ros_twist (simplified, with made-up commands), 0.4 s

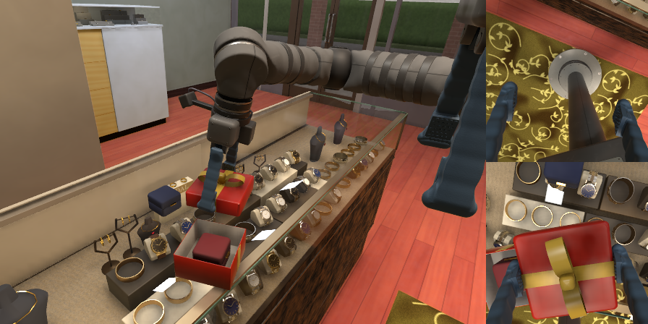R 555 -302 100, 14 -5 -99, -33 -94 1, 111. L 339 -33 302, 0 0 -100, -49 -87 0, 124. Camera 545 207 426, -6 -88 -47, -100 5 4

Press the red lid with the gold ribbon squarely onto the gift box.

right_twist: {linear: {x: -0.019, y: 0.163, z: 0.004}, angular: {x: 0.00, y: 0.01, z: 0.01}}
right_gripper: {position: 0.109}
left_twist: {linear: {x: 0.000, y: 0.000, z: 0.000}, angular: {x: 0.00, y: 0.00, z: 0.00}}
left_gripper: {position: 0.124}
